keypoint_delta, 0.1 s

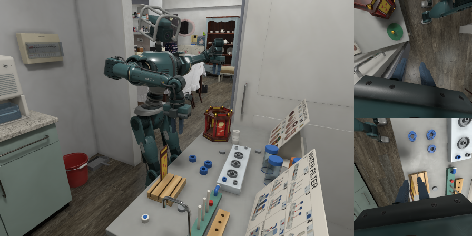R 6 388 828, 2 100 3, 91 -1 -42, 22. L 294 253 1549, 0 100 0, -55 0 84, 36. Base. Camera 1436, 0 37 93, 100 -1 0

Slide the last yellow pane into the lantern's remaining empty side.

R468504462495500495495500495 B500500500
